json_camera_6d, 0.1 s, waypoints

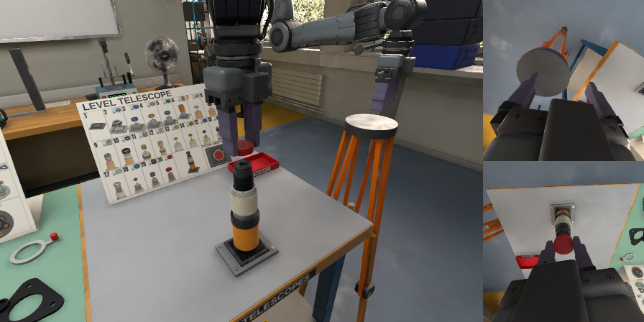R 0 -31 408, 4 88 48, -75 34 -57, 39. L 390 -163 667, 4 88 48, -68 38 -63, 94. Base. Camera 1272, -4 -88 -48
{"right": {"position": [0.000, -0.031, 0.408], "rotation": [0.660, 0.340, -0.670, -0.750, 0.341, -0.566], "gripper": 0.039}, "left": {"position": [0.390, -0.163, 0.667], "rotation": [0.736, 0.299, -0.607, -0.676, 0.378, -0.633], "gripper": 0.094}, "base": [0.000, 0.000, 0.000]}

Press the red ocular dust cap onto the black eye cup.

{"right": {"position": [0.001, -0.026, 0.409], "rotation": [0.661, 0.334, -0.672, -0.749, 0.344, -0.566], "gripper": 0.029}, "left": {"position": [0.391, -0.163, 0.667], "rotation": [0.736, 0.299, -0.607, -0.676, 0.378, -0.633], "gripper": 0.094}, "base": [0.000, 0.000, 0.000]}
